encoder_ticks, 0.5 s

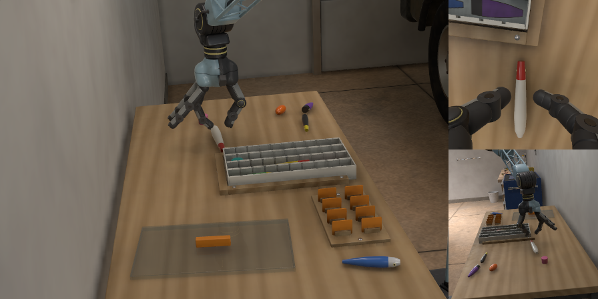R joints -8 91 -63 99 -82 -63 105, 592 -383 81, 4 -1 -100, 95 -32 4, 29, tips 0 -29 176, 30 124 158, 0 24 178, -30 121 160. Torso joints 810. Camera 1320 1208 723, -39 -84 -38, -89 45 -7
1959,3086,1335,3174,1118,1331,3242,29,0,-29,176,30,124,158,0,24,178,-30,121,160,810

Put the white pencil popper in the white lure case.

1971,3112,1356,3145,1133,1351,3233,27,0,-27,176,30,125,157,0,23,178,-30,125,157,810
